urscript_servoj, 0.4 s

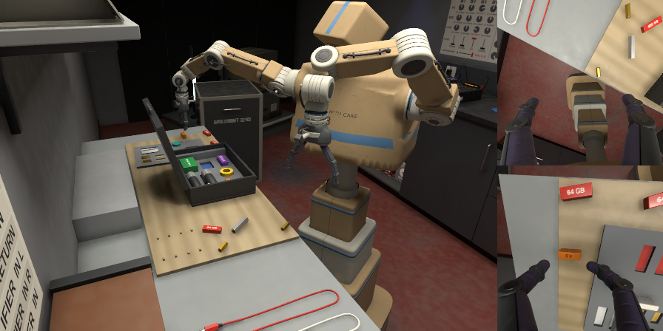R joints -34 117 -78 58 31 46 60, 91 -806 85, -5 -8 -100, 47 88 -10, 57, tips 0 -56 146, 0 18 148. L joints 133 -6 -119 76 -67 48 -99, 405 59 228, 0 0 -100, 0 -100 0, 126, tips 0 75 146, 0 -74 147. Torso joints 509. Base. Camera 1200 458 686, -71 -55 -45, -61 79 -1
servoj([-0.5918, 2.0429, -1.3611, 1.0126, 0.5490, 0.8116, 1.0421]) # right
rq_move(140) # right
set_thumb([0.000, -0.056, 0.146]) # right
set_index([0.000, 0.018, 0.148]) # right
servoj([2.3138, -0.1096, -2.0791, 1.3266, -1.1768, 0.8359, -1.7258]) # left
rq_move(0) # left
set_thumb([0.000, 0.075, 0.146]) # left
set_index([0.000, -0.074, 0.147]) # left
set_torso([0.509])
set_base([0.000, 0.000, 0.0000])

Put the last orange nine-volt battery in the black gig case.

rq_move(142) # right
set_thumb([0.000, -0.063, 0.146]) # right
set_index([0.000, 0.010, 0.147]) # right
